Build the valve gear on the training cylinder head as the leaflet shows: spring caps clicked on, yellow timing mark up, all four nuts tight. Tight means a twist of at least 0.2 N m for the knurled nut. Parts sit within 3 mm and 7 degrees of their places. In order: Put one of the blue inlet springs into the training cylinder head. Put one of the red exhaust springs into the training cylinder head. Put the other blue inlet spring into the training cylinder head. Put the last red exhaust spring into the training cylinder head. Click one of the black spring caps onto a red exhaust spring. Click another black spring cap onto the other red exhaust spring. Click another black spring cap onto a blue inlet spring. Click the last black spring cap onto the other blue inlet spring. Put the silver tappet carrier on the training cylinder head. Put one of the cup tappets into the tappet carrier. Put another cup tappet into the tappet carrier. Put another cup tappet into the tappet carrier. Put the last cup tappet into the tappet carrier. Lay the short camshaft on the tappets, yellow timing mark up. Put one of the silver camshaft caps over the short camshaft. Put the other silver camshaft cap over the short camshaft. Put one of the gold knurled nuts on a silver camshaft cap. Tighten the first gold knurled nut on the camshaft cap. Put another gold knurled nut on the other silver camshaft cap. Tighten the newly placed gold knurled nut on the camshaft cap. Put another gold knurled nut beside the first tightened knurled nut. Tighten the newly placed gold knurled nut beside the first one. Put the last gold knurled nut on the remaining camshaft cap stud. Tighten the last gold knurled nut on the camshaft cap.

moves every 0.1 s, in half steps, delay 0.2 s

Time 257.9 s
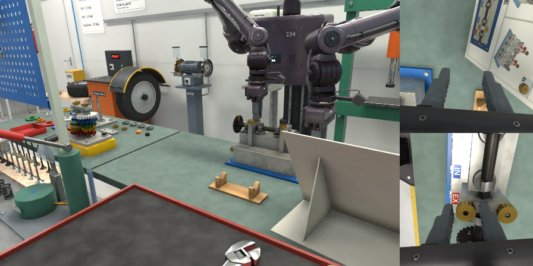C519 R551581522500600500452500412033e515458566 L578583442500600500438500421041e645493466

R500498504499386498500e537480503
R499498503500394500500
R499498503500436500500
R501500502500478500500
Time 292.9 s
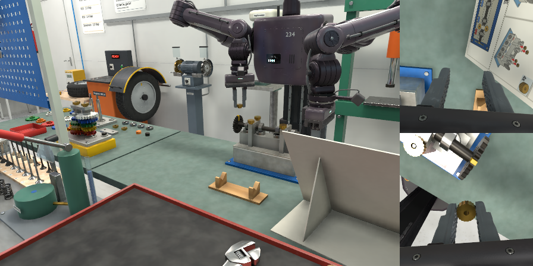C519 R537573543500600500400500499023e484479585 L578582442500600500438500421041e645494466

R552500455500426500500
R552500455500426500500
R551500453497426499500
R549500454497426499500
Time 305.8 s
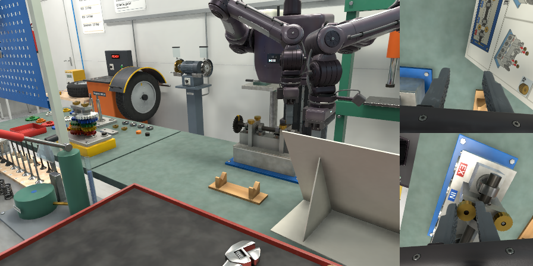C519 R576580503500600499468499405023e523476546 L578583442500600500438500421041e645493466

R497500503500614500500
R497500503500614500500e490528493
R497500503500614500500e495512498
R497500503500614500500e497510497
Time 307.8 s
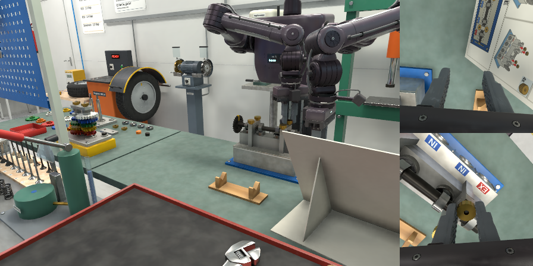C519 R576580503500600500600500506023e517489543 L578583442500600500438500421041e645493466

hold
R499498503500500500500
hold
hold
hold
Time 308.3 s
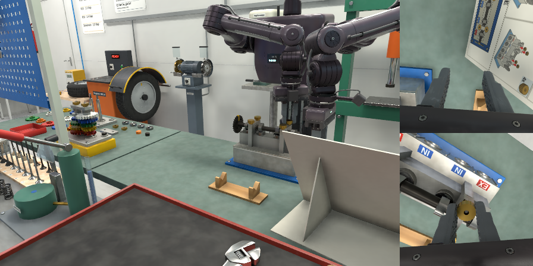C519 R576580503500600500600500495023e517489543 L578583442500600500438500421041e645493466

R499498503500500500500
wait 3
R499498503500500500515
R497500503500498500510
R495500504500496500500e502488504
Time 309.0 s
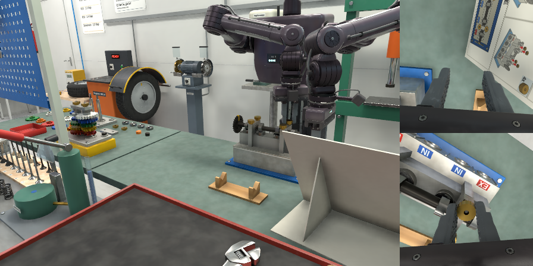C519 R576580503500600500600500494023e517489543 L578583442500600500438500421041e645493466

Re504482505
R500498504500492500500
R502498504500452500500e510480502
R502500504498408501500
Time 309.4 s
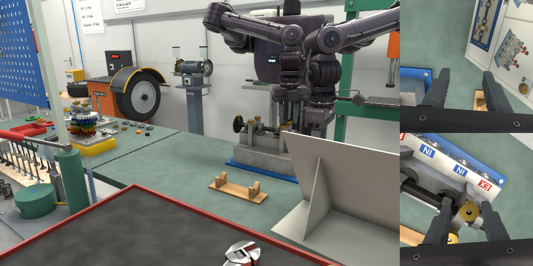C519 R575580503500600500600500497038e518487544 L578583442500600500438500421041e645493466

R502500504498390501505
R500500504500388500500
R499498503500386500500
R499498503500386500500
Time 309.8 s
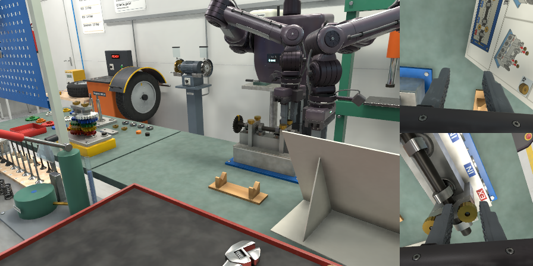C519 R575581503499600500586501551033e520482545 L578583442500600500438500421041e645493466

R500498504500386500500e521468508
R500498504500386500500
R500498504500386500500
R499498503498388501500e527468512
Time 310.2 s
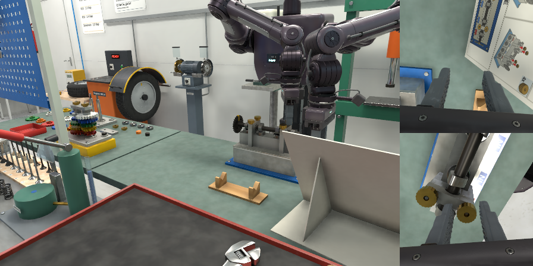C519 R575580503500600500516500599033e523476546 L578583442500600500438500421041e645493466

R499498503497388499500
R500498504500386500500
R500500504500386500500
R501498502500386500500e518488505
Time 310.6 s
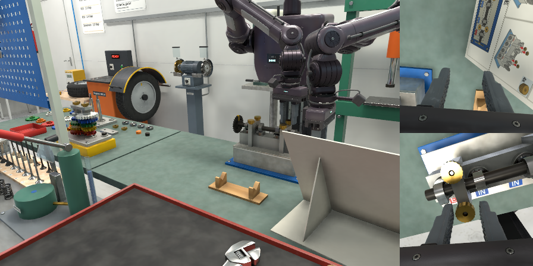C519 R575580503500600500427500569033e529469549 L578583442500600500438500421041e645493466

R499498503500386500500e504500500
R499498503498388501500e501502497
R499500503498388501500e501502497
R499500503500386500500e501502497
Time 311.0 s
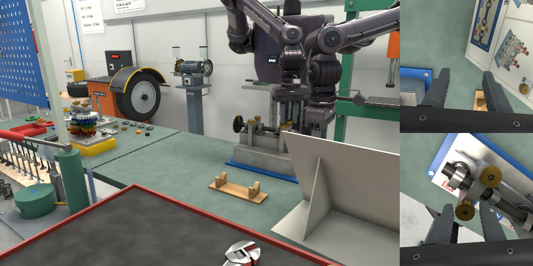C519 R575580503500600500401500489033e533465550 L578583442500600500438500421041e645493466

R499498503500386500500e498504496
R501498502500386500500e501502497
R502498504500386500500e501502497
R500498504500386500500e497506497
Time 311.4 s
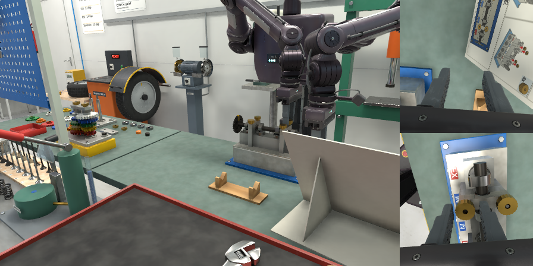C519 R575580503500600500436500423033e533465550 L578583442500600500438500421041e645493466

R500500504500386500500e497504499
R499500503500388500500e504500500
R499498503498388501500e504500498
R499498503500394500500e493508494
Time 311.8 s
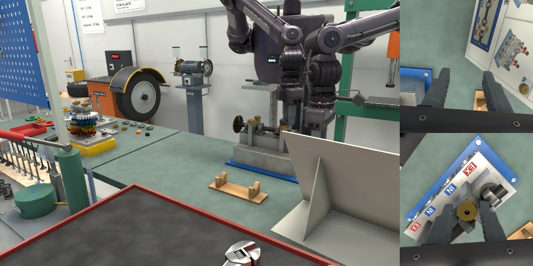C519 R575581503500600500528500404033e533466550 L578583442500600500438500421041e645493466

R500498504500434500500
hold
R499500503500496500500
hold
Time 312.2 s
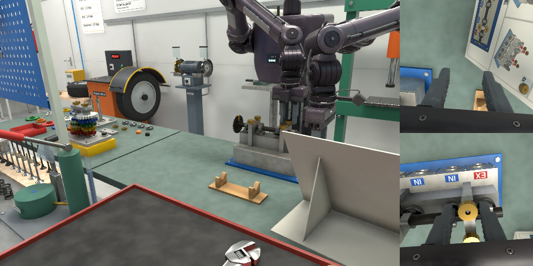C519 R575580503500600500578500438033e532466550 L578583442500600500438500421041e645493466

hold
R502498504500502500467
hold
R499498503
hold
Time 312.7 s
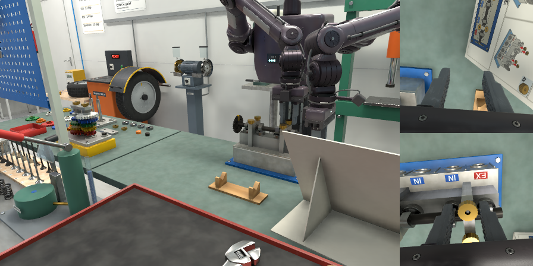C519 R575580503500600500578500438033e532466550 L578583442500600500438500421041e645493466

hold
hold
R497498503500508500500
R497498503500548500500
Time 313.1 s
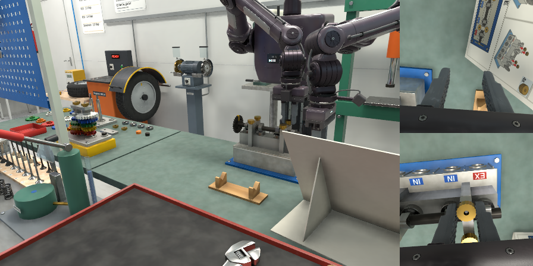C519 R576580503500600500578500438023e532466550 L578583442500600500438500421041e645493466

R497498503500590500500
R497498503500610500500
R497498503500614500500
R497498503500614500500
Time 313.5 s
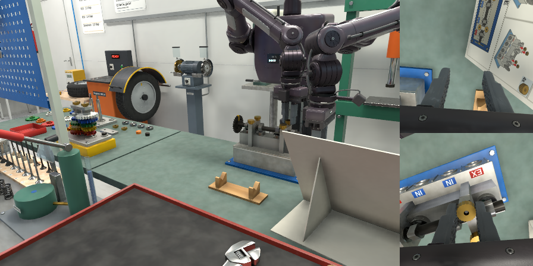C519 R575580503500600500552500414023e529468549 L578583442500600500438500421041e645493466

R497498503500614500500
R497498503500614500500
R497498503500614500500
R497498503500614500500
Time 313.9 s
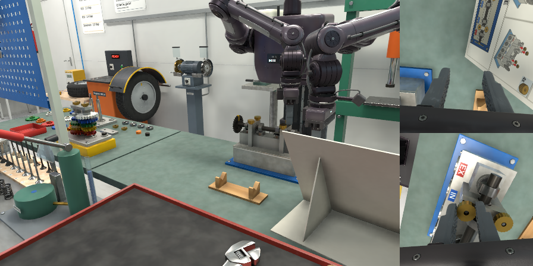C519 R576580503500600500468500405023e523476546 L578583442500600500438500421041e645493466

R497500503499614498500
R497500503499614498500
R497500503502614499500e497512497
R497500503502614499500
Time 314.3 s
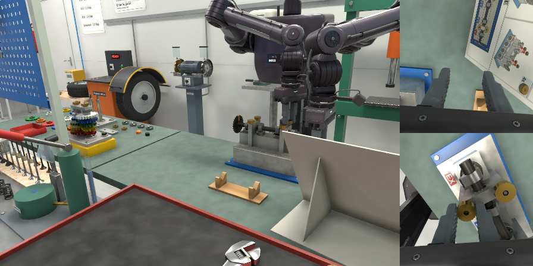C519 R576581503500600499407500463023e519484544 L578583442500600500438500421041e645493466

R497500503500614500500e502500499
R495500504500614500500e502498499
R495500504500614500500e502498499
R495500504500614500500e499506498
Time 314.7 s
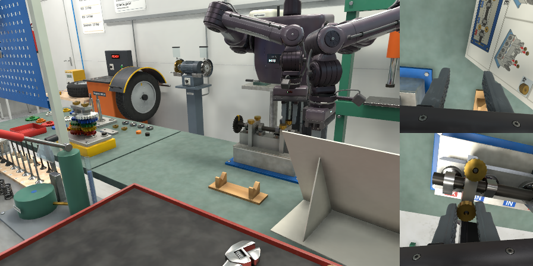C519 R576581503500600500407500538023e518486544 L578583442500600500438500421041e645493466

R495500504500614500500e502502499
R495500504500614500500e502500499
R495500504500614500500e502498499
R495500504500614500500e502500499
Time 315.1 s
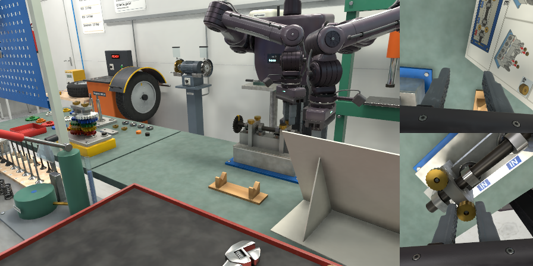C519 R576581503500600500469500595023e518486544 L578583442500600500438500421041e645493466

R495500504500614500500e502502499
R495500504500614500500e500500500
R495500504500614500500e499504498
R495500504500614500500
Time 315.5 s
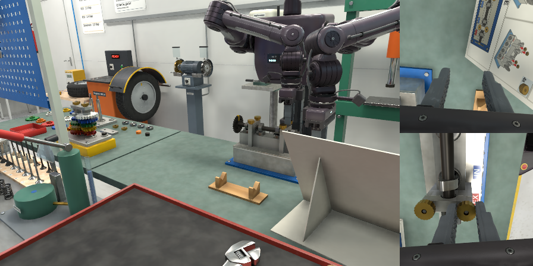C519 R576581503500600500562500578023e518486544 L578583442500600500438500421041e645493466

R495500504500606500500e491526495
R495500504500564500500
R495500504499522498500
hold
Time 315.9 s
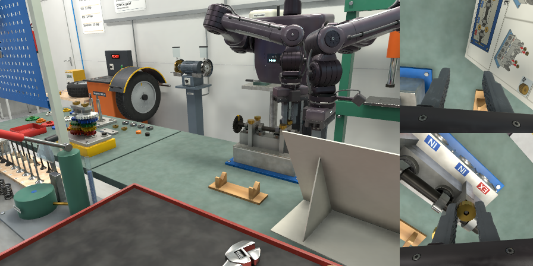C519 R576581503500600500599500515023e517489543 L578583442500600500438500421041e645493466

R495500504500500500500
R499498503500500500500
hold
hold
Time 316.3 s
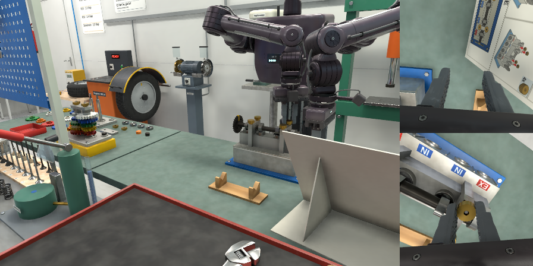C519 R576581503500600499600500495023e516490543 L578583442500600500438500421041e645493466

hold
R499498503500500500500
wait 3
R499498503500498500514
R497498503500498500510
R495500504500496500500e505488502
Re508482503
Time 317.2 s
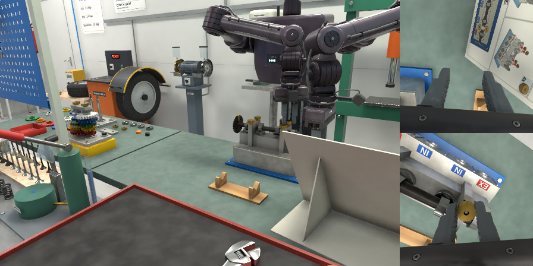C519 R576581503500600499600500494023e517490543 L578583442500600500438500421041e645493466

R500498504500492500500
R502498504500452500500e512480501
R502498504500408500500
R502498504500390500500
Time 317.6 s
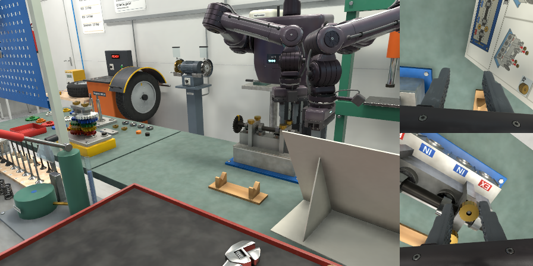C519 R575581503500600499600500498033e517487544 L578583442500600500438500421041e645493466

R500500504500388500500
R499498503500386500500
R499498503500386500500
R500498504498386501500e521468508
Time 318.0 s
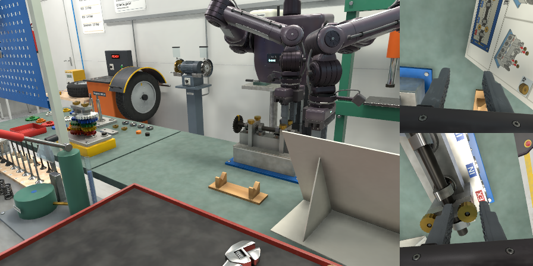C519 R575581503500600500573500568033e520481545 L578583442500600500438500421041e645493466

R500498504498386501500
R500498504500386500500
R501500502500388500500e526470510
R499500503500388500500
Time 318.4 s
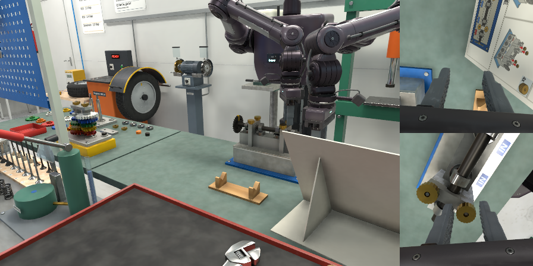C519 R575581503500600500494500600033e524474547 L578583442500600500438500421041e645493466

R499498503498386501500
R499498503497386499500
R500498504500386500500e516486506
R500498504500388500500e510494502
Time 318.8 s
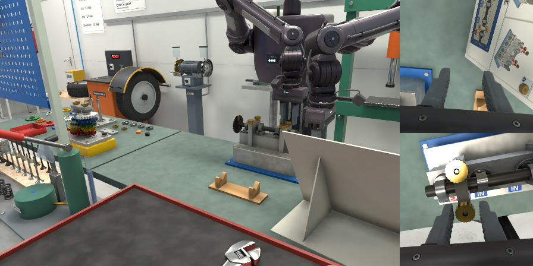C519 R575581503500600500427500569033e530468549 L578583442500600500438500421041e645493466

R501498502500388500500e504500498
R499498503500386500500e501504497
R499500503500386500500e497506497
R499498503498386501500e499502498
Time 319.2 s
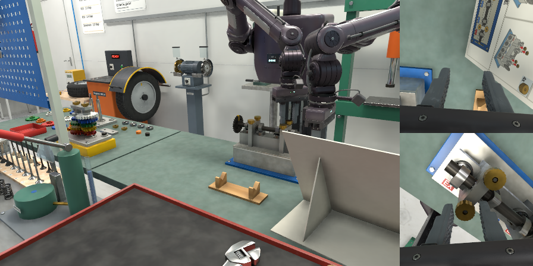C519 R575581504500600500401500489033e533465550 L578583442500600500438500421041e645493466

R499498503498386501500e501500497
R500498504500386500500e498504496
R500500504500386500500e498506496
R499498503500386500500e504500500
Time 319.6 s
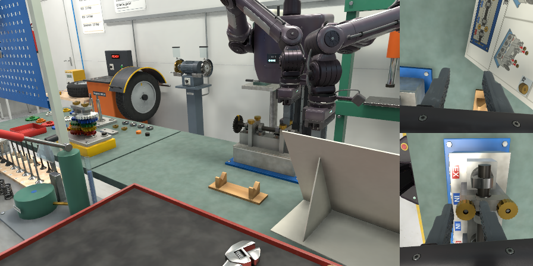C519 R575581503500600499454499411033e533465550 L578583442500600500438500421041e645493466

R499498503500386500500e504502498
R501498502500386500500e498506496
R501500502500396500500e501504497
R499500503500436500500
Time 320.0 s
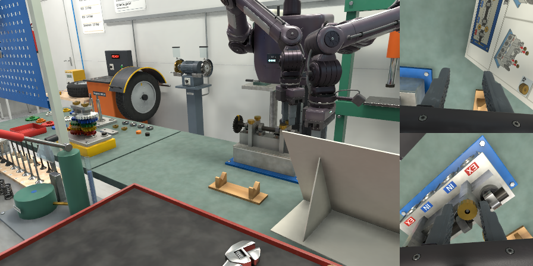C519 R575581503500600500538500408033e533465550 L578583442500600500438500421041e645493466

R500498504500478500500
R500498504
hold
R499500503500500500467
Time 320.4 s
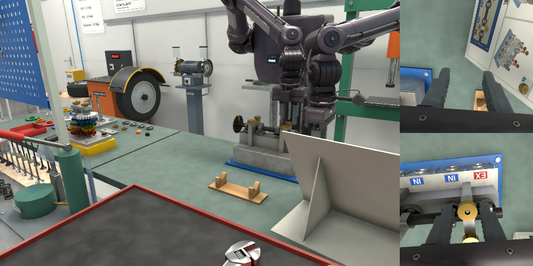C519 R575581503500600500578500437033e533465550 L578583442500600500438500421041e645493466

hold
hold
hold
hold
hold
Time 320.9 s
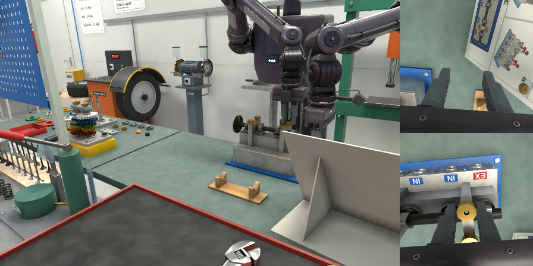C519 R575581503500600500579500438024e533465550 L578583442500600500438500421041e645493466

R498498505500508500500
R498498505500548500500
R498498505500592500500
R498498505500612500500
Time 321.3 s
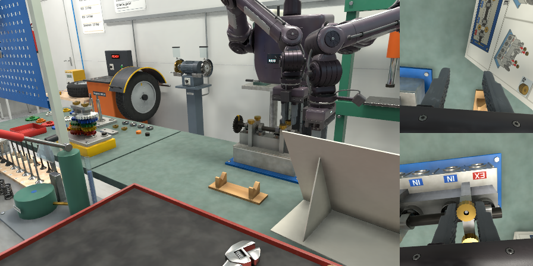C519 R575581503500600500577500436023e533465550 L578583442500600500438500421041e645493466

R498498505500614500500
R498498505500614500500
R497498503500614500500
R497498503500614500500
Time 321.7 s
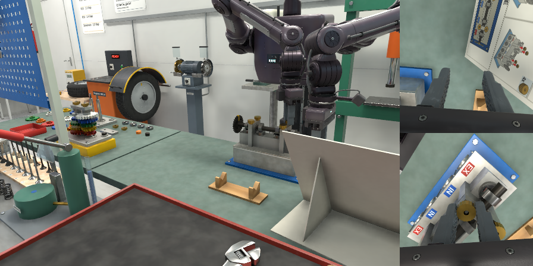C519 R575581503500600500500500400023e527472548 L578583442500600500438500421041e645493466

R497498503500614500500
R497498503500614500500
R497498503499614498500
R497498503499614498500
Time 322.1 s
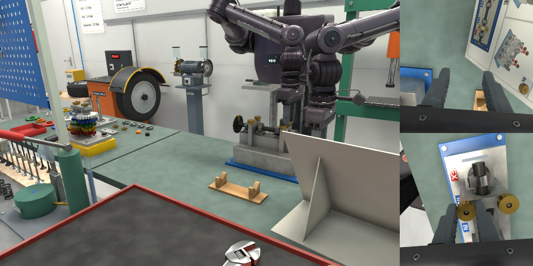C519 R575581503500600500431500428023e521479545 L578583442500600500438500421041e645493466

R496498502500614500500e492524493
R496498502502614499500e501506497
R496498502500614500500e499504498
R496498502500614500500e502500499
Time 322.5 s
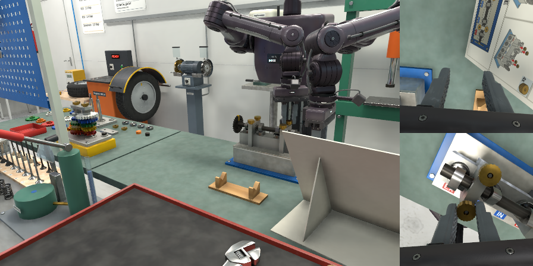C519 R576581504500600500401500517023e518486544 L578582442500600500438500421041e645493466

R495498502500614500500e503496501
R495498502500614500500e500502500
R495498502500614500500e500500500
R495498502500614500500e499504498
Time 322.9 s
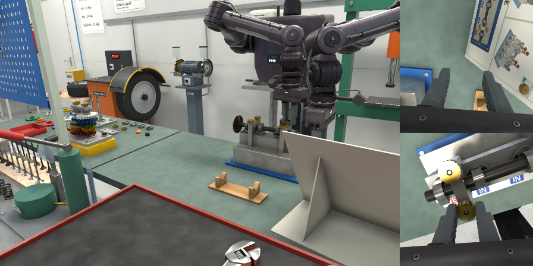C519 R576581503500600500449500586023e518486544 L578583442500600500438500421041e645493466

R495498502500614500500e502498499
R495498504500614500500e502500499
R495498504500614500500e502500499
R495498504500614500500e502500499
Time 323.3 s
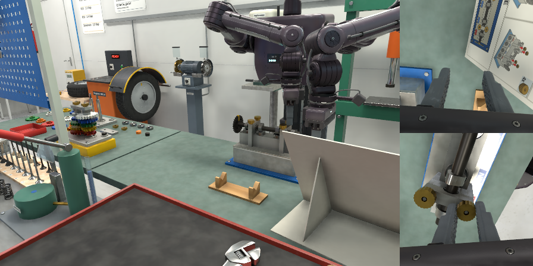C519 R576581503500600500533500594023e518487544 L578583442500600500438500421041e645493466

R495498504502614499500e504496500
R495498504502614499500
R495498504500606500500e496518495
R495498504500566500500
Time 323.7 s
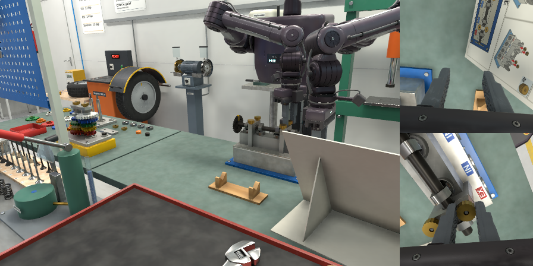C519 R576581503500600499594500535023e518486544 L578583442500600500438500421041e645493466

hold
R496498506500504500500
hold
hold
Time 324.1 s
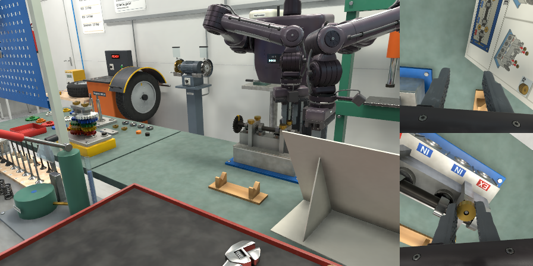C519 R576581503500600499600500496023e517489543 L578583442500600500438500421041e645493466

R500498504500500500500
hold
hold
hold
R500498504500500500500
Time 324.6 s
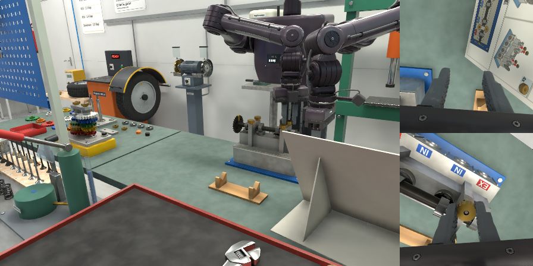C519 R576581503500600499600500494023e517489543 L578583442500600500438500421041e645493466

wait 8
R498498505500498500515
R496498506500496500510
hold
R496498506500492500500
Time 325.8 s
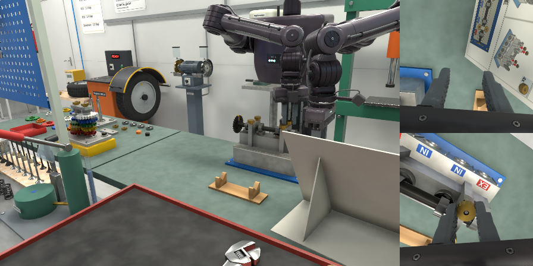C519 R576581503500600499600500495023e517489543 L578583442500600500438500421041e645493466

R497498503500452500500
R499500503500408500500
R503500501500390500500e515470504
R501498502500388500500
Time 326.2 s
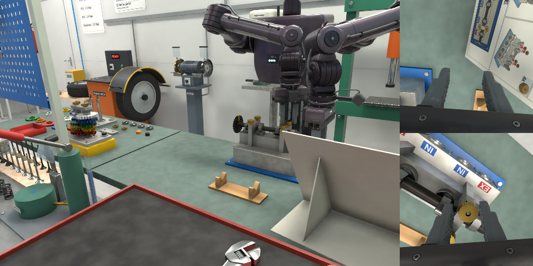C519 R575581504500600500599500512033e517488544 L578583442500600500438500421041e645493466

R500498504500386500500
R500498504498386501500e521466508
R499498503498386501500
R499498503500386500500
